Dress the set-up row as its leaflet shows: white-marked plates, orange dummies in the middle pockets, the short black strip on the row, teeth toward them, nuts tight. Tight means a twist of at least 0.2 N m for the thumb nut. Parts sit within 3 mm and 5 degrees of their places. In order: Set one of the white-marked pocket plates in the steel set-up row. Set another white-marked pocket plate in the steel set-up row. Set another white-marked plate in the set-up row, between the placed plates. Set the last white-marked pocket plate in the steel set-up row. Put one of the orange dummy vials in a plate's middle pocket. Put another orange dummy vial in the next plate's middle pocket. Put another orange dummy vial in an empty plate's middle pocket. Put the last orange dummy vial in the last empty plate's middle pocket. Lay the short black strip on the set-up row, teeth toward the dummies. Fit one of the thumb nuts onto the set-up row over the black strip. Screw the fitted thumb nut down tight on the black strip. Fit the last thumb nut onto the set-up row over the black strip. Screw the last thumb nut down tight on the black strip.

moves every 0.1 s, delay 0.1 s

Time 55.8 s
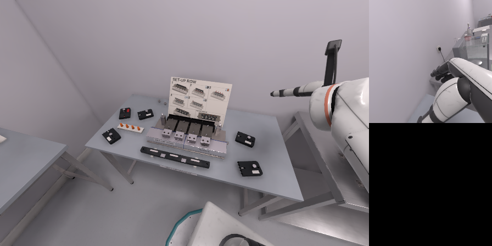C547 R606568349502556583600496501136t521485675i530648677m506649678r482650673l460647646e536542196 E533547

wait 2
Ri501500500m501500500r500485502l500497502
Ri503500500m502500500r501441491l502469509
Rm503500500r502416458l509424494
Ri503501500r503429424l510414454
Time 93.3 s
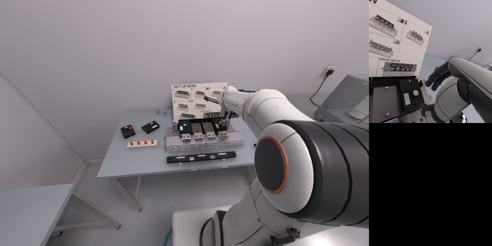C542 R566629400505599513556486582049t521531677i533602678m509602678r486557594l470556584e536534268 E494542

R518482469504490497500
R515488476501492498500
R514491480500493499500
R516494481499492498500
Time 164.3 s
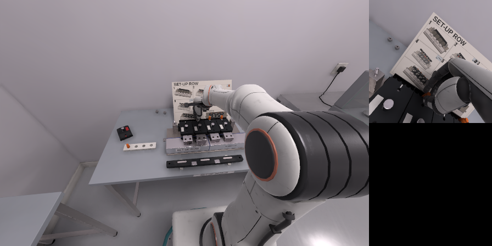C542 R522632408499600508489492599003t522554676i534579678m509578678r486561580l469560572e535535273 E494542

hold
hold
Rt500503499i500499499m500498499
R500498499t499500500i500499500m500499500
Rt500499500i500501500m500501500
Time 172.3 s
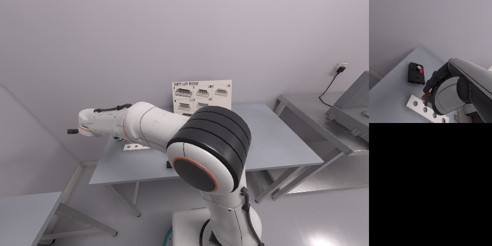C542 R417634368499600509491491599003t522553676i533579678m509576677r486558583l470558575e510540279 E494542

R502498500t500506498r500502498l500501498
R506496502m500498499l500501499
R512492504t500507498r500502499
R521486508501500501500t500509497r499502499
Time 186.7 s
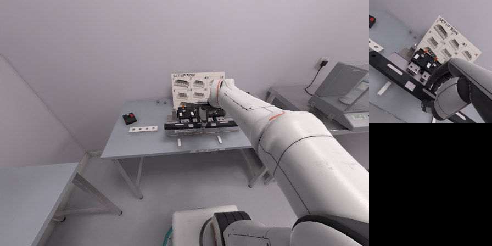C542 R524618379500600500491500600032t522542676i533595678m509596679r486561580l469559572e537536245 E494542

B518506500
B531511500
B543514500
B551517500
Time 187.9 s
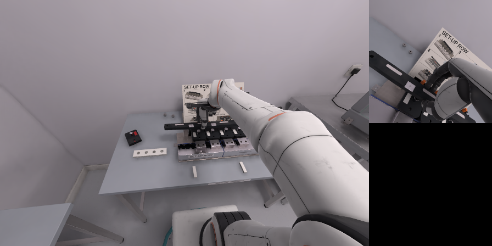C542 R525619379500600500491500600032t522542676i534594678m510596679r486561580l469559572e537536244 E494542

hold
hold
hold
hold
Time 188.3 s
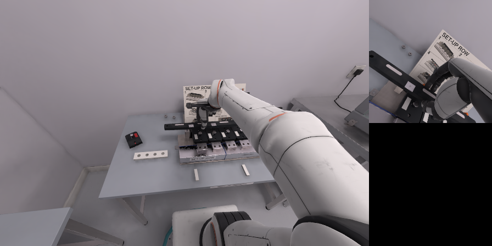C542 R524618379500600500491500600032t522542676i534594678m510596679r486561580l469559572e537536245 E494542

R508498502
R517498504501500500500
R530499509
R540501513502499500500
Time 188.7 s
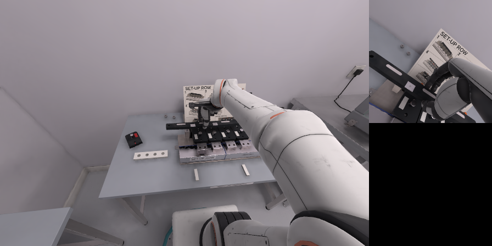C542 R528618380500600501491499600032t522542676i534594678m510596679r486561580l469559572e536536245 E494542

R546503514
R544505513502500500500
R533505510t500526492i498487496m498480492
R520505505501500499500
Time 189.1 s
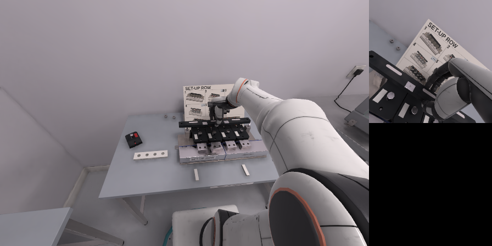C542 R546620386499600503489497599032t522542676i534594678m510596679r486561580l469559572e534535253 E494542

R510502502
hold
hold
hold
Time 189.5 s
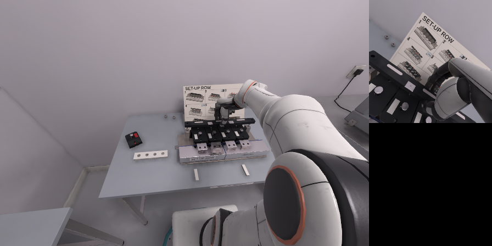C542 R552622388500600503489497599032t521541676i533594678m509596679r486561580l469559572e534535256 E494542

hold
R500499499501499500500
R500501499
R500502499501499501500
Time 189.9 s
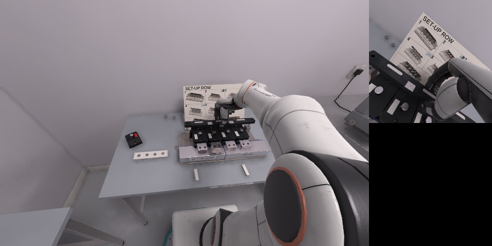C542 R552622388500600504489496599032t521541676i533594678m509596679r486561580l469559572e534535256 E494542

R500502499
R500501499
R500502499
R500503500
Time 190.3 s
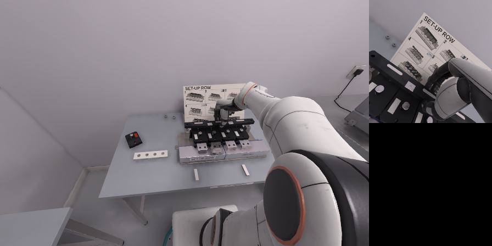C542 R552624388499600505488495599032t521541676i533594678m509596679r486561580l469559572e534535256 E494542

R500503500
R500502499
R500500499
hold
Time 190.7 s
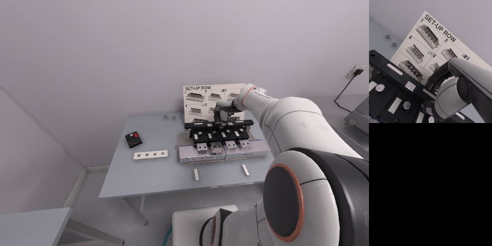C542 R552625388499600505488495599032t521541676i533594678m509596679r486561580l469559572e534535257 E494542

hold
R500500500
R500503500
R500506499
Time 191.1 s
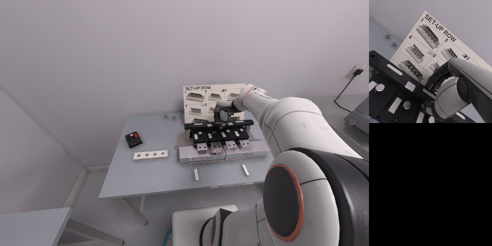C542 R552626388499600505488495599032t521541676i533594678m509596679r486561580l469559572e534534257 E494542

R500507499
R501507500
R500507500
R500507499
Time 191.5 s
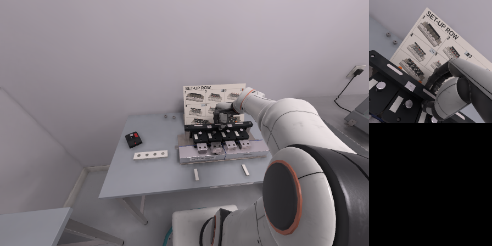C542 R552629388499600505488495599032t521541676i533594677m509596679r486561580l469559572e535534258 E494542

R500506499
hold
R500506499
Rm499481491
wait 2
R500503499
R500499499
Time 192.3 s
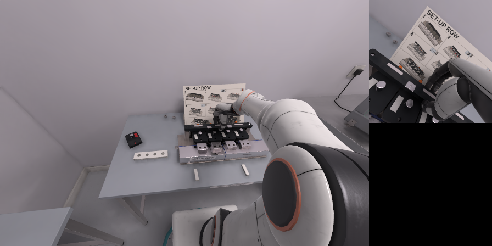C542 R552630388499600505488494599032t521541676i533594677m509595678r486561580l469559572e535534259 E494542

R500497499500500499500
R500493500501500498500
R500492499
R500494499500500498500
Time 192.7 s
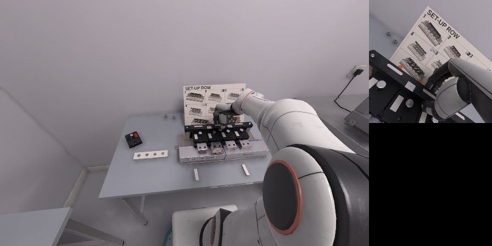C542 R552629388500600505488495599033t521541676i533594677m509595678r486561580l469559572e534534257 E494542

hold
hold
hold
R501500499500500501500
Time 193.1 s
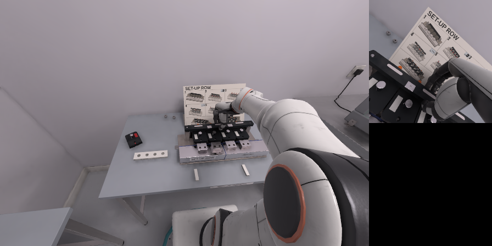C542 R552628388502600505488495599033t521541676i533594677m509595678r486561580l469559572e534535257 E494542

R501501499499500502500
R500503499
R500503500
R500504499500500501500
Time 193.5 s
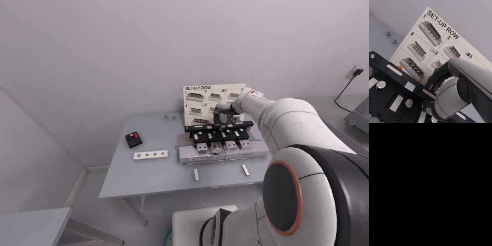C542 R552629387500600504488496599033t522541676i533594677m509595678r486561580l469559572e535534258 E494542

R501503499
R501503500
R500502500
hold
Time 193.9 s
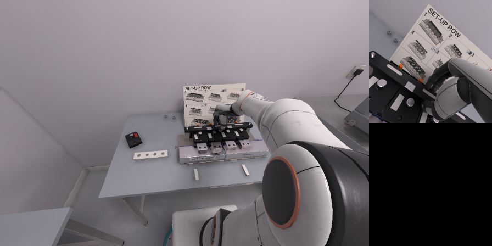C542 R552632388499600504487496599033t521541676i533594677m509595678r486561580l469559572e535534259 E494542

hold
R500499500t499520495i499491498m500485494
Rt500507498i500497499m500495498
Rt500499500i500501500m500501500
R500499499i500501500m499503501
Rt500498500i500502500m499503500
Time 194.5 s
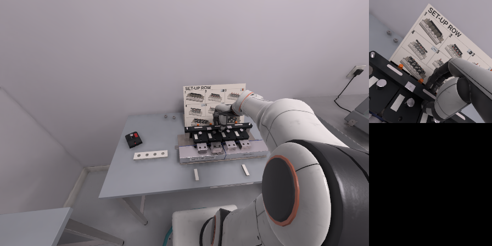C542 R552632388499600504488496599035t521539676i533595678m509595678r486561580l469559572e535534259 E494542

R500498499t500498500i500502500m500503500
R500495500t500493500i500506500m500506500r500499502l500499502
R500491500i500506500m500504500r500500505
R500484499i500503500m500503500r500499506l501497507
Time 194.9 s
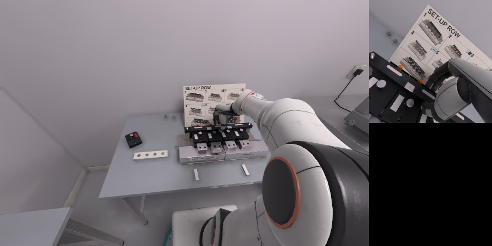C542 R552631388499600504488496599045t521534676i533600678m509601678r486561581l469559573e535534259 E494542

R500479499r500495507l501499504
R495483499500501500500r500496506l502497505
R487490499500503500500i501500500r500498505l501498504
R477492497500505500500r500501505l501498504
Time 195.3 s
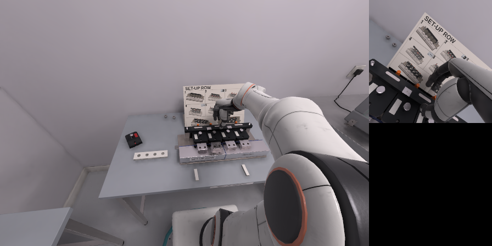C542 R550623388499600505489495599049t521531676i533601678m508602678r486557589l470555579e534535256 E494542

R468489496500507501500r500500503
R460486496501509501500r500500502l500500502
R457486495501510501500l500501502
R455489494502510503500
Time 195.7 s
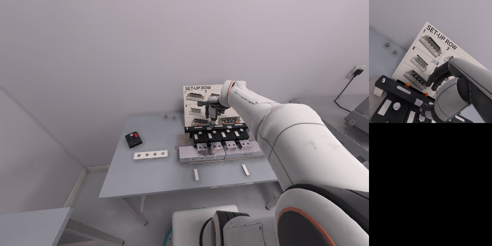C542 R535619386500600505501495600049t521531676i534601678m508602678r486557593l470554583e535535249 E494542

R454492494503510505500
R454495494505510505500
R455497494506510506500
R455499494506509507500
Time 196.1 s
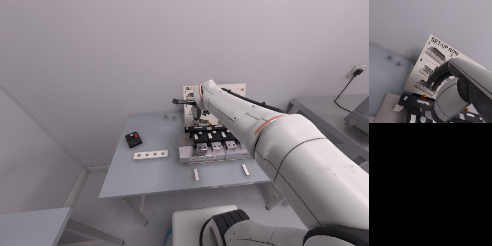C542 R515615384496599512517489598049t521531676i534601678m508602678r486557593l470555584e540536244 E494542

R455500495506509507500
R456501497506510506500
R458502503506510506500
R461501513506510506500
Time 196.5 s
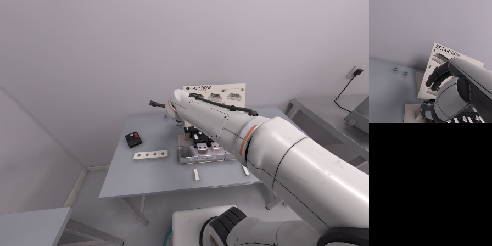C542 R495615383490597523534481592049t521531676i534601678m508602678r486557593l470555584e544536247 E494542

R468502525503511505500
R474504535501511504500
R478509542498511503500
R482513545496510501500
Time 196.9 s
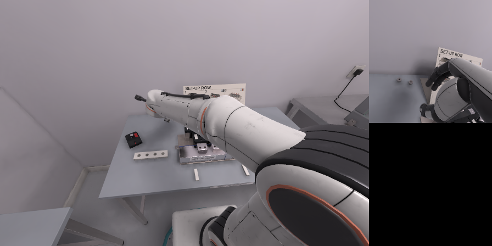C542 R481617395489595529550480584049t521531676i534601678m508602678r486557593l470555584e536534263 E494542

R484518545495510500500
R485522543494510499500
R486523541493510498500
R486523540493509498500
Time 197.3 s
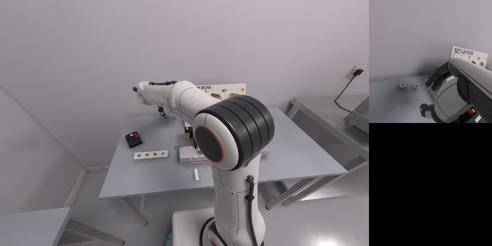C542 R474626414494598520563488577049t521531676i534601678m508602678r486557593l470555584e519539287 E494542

R487522537493508498500
R488522535494508499500
R489520533494507499500
R491517529495506500500
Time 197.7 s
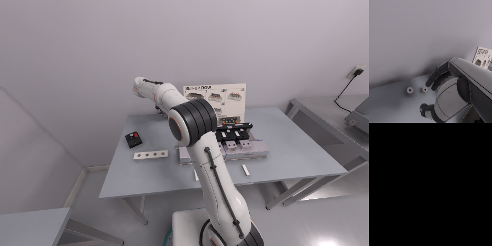C542 R468636430499600509572495569049t521531676i534601678m508602678r486557593l470555584e505554309 E494542

R492515526496505500500
R493512521496504500500
R494510516497503500500
R497505510499502500500
